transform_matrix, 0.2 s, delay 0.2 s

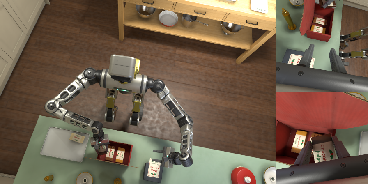R 493 -71 128, 57 20 -80, 34 -94 1, 52. L 481 257 242, -3 -70 -71, -100 4 0, 40. Base. Camera 561 74 1428, -37 2 -93, -13 99 8
right matrix: 0.750 0.336 0.569 0.493 0.274 -0.942 0.196 -0.071 0.602 0.009 -0.799 0.128; gripper: 0.052
left matrix: -0.032 -0.999 -0.028 0.481 -0.712 0.042 -0.701 0.257 0.701 -0.003 -0.713 0.242; gripper: 0.040
base: 0.000 0.000 0.000

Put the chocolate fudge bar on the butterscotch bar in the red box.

right matrix: 0.797 0.046 0.602 0.512 0.039 -0.999 0.026 0.018 0.603 0.003 -0.798 0.119; gripper: 0.049
left matrix: -0.032 -0.999 -0.028 0.481 -0.712 0.042 -0.701 0.257 0.702 -0.003 -0.712 0.242
